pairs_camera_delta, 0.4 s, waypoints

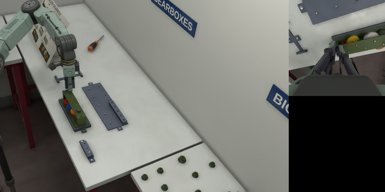R -355 -44 1563, -9 75 66, 24 66 -71, 8. Base. Camera 1921, 9 -75 -66

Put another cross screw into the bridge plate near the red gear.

position x=+0 y=+3 z=-1 rotation rx=-2.7 ry=+21.8 rz=+19.2 grip=-1 | base forward=+0 left=+0 turn_left=+0.0
